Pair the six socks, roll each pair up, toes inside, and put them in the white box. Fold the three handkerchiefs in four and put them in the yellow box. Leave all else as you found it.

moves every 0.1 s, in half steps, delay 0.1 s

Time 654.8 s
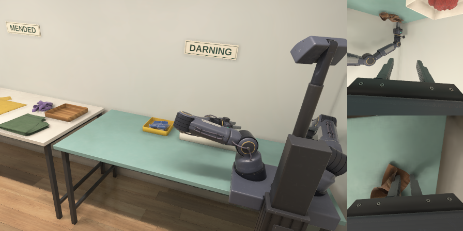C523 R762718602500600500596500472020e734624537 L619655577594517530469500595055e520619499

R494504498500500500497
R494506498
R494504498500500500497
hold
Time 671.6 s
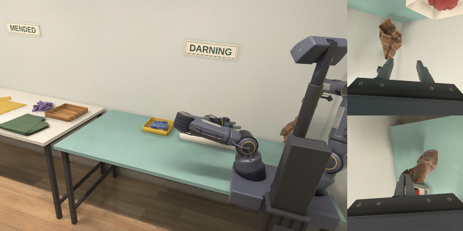C523 R724625578510592537475538411002e708559481 L619655577594517530469500595055e520619499

R439454477508500495500
R433460478507500497500
R429466480506500499500
R426472482504500501500
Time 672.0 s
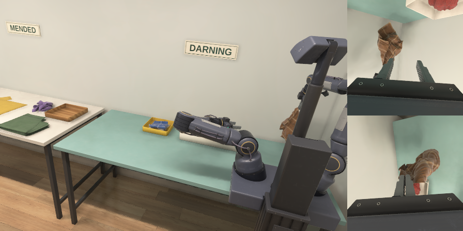C523 R711616574512590542476544414002e708557472 L619655577594517530469500595055e520619500

R424472484504500501500
R426476485506500499500
R425480487
R422484487503500499500
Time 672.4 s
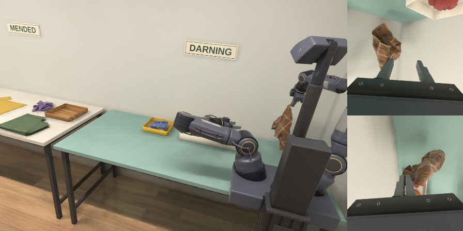C523 R695611571513588545476547415002e706556468 L619655577594517530469500595055e520619500

R423486490503500499500
R423490490506500499500
R426494490e460500500
R455496492
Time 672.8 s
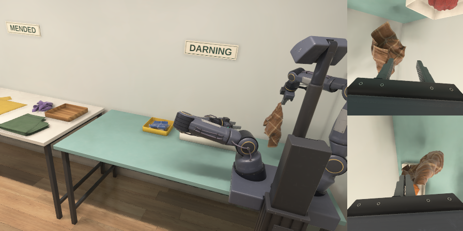C523 R678608569514587548476550417002e700556468 L619655577594517530469500595055e520619500

R484498495
hold
hold
hold
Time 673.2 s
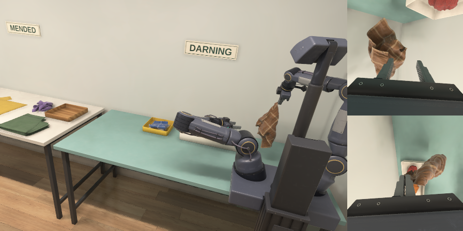C523 R674608569514587548476550417002e696556468 L619655577594517530469500595055e520619500

hold
hold
hold
hold
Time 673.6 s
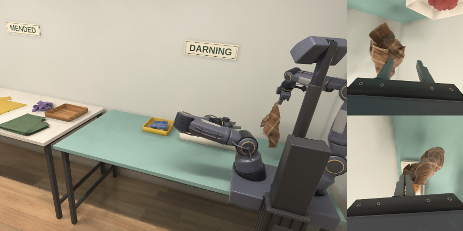C523 R674608569514587548476550417002e696556468 L619655577594517530469500595055e520619500

hold
hold
hold
hold
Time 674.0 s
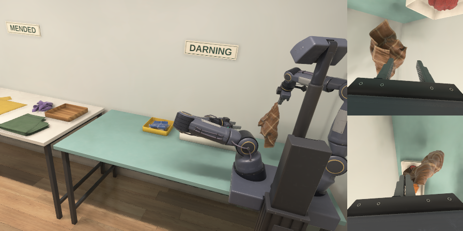C523 R674608569514587548476550417002e696556468 L619655577594517530469500595055e520619499

hold
hold
hold
hold
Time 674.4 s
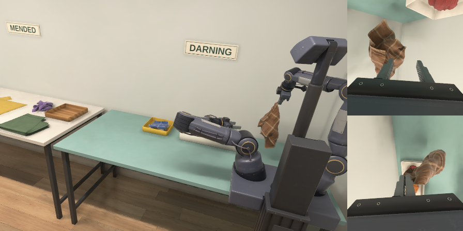C523 R674608569514587548476550417002e696556468 L619655577594517530469500595055e520619500

hold
hold
hold
hold
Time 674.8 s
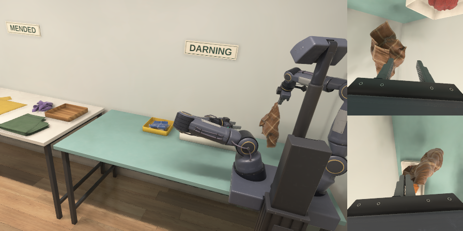C523 R674608569514587548476550417002e696556468 L619655577594517530469500595055e520619500

hold
hold
hold
hold
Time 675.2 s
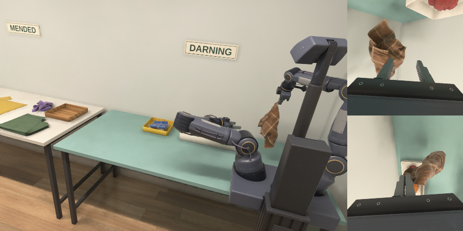C523 R674608569514587548476550417002e696556468 L619655577594517530469500595055e520619500

hold
hold
hold
hold
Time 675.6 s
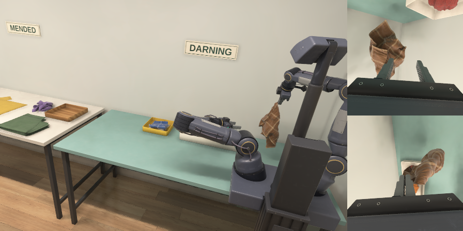C523 R674608569514587548476550417002e696556468 L619655577594517530469500595055e520619500

hold
hold
hold
hold
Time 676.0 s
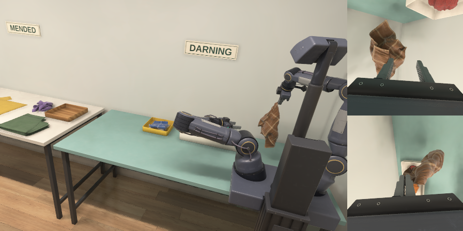C523 R674608569514587548476550417002e696556468 L619655577594517530469500595055e520619500

hold
hold
hold
hold
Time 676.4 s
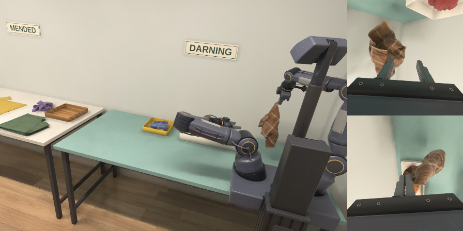C523 R674608569514587548476550417002e696556468 L619655577594517530469500595055e520619500

hold
hold
hold
hold
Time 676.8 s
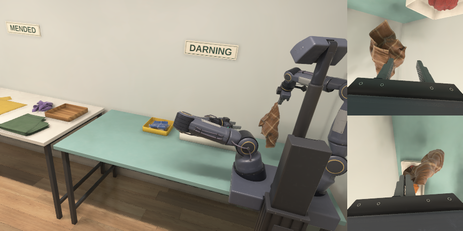C523 R674608569514587548476550417002e696556468 L619655577594517530469500595055e520619500

hold
hold
hold
hold
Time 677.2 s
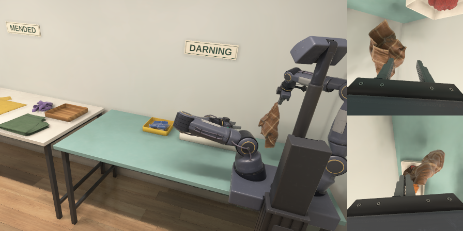C523 R674608569514587548476550417002e696556468 L619655577594517530469500595055e520619500

B500502500
B500505500
B500510500
B499516500
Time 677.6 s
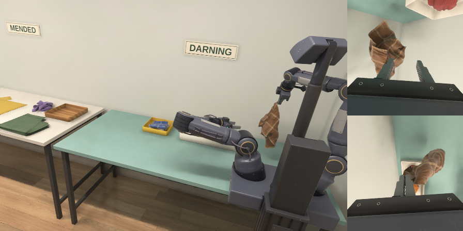C523 R673608569514587548476550417002e696556469 L618655577594517530469500595055e520619500

B499521500
B499525500
B500529501
B499534501
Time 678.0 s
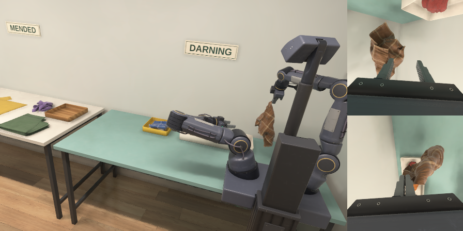C523 R664608571514587548476550417002e688556471 L609655580594517530469500595055e512619502

B499539501
B499543500
B499547500
B498550500
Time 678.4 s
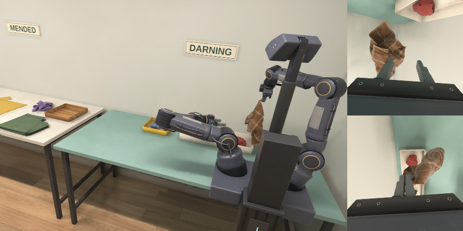C523 R648608576514587548476550417002e673556475 L593655584594517530469500595055e497619506

B498554501
B499557501
B499561501
R500500500 B498563501
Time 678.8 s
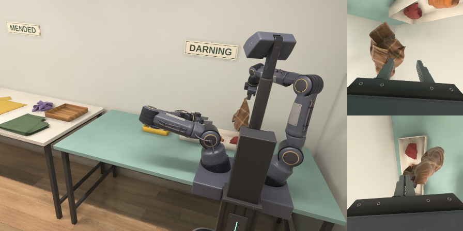C523 R626608582513587548476550416002e651556481 L571655590594517531469500595055e475619512

B498566501
B498568500
B498571500
B498573501
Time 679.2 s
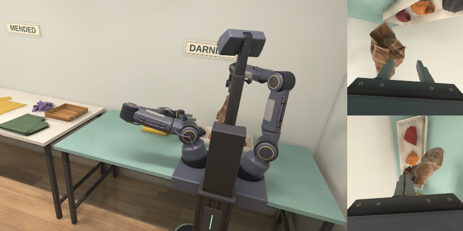C523 R598608590513587548476550416002e625556489 L544655598594517531469500595055e449619519

B498574501
B498575501
B498577501
B498578501
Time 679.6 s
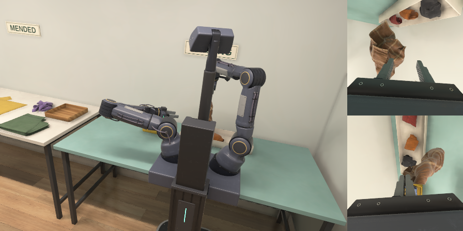C523 R568608598513587548477550416002e595556497 L513655606594517531469500595055e419619527

B498580501
B498578501
B498579501
B498579501
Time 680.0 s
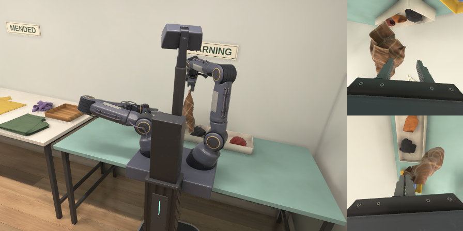C523 R536608607513587548477550416002e564556506 L481655615593517531468500595055e388619535

B498578501
B498578501
B498575501
B498572501
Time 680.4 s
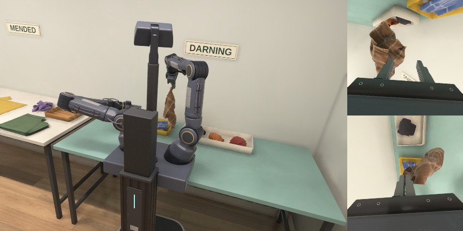C523 R504608616513587548477550416002e532556515 L449655623593517531468500595055e356619544

B498571500
B498569500
B498566501
B498565501
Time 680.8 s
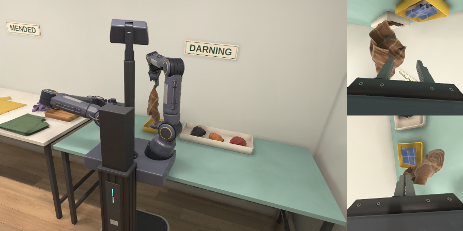C523 R476608624513587548477550416002e504556523 L421655631593517532468500595055e327619551

B498560501
B498558501
B499554501
B499551500
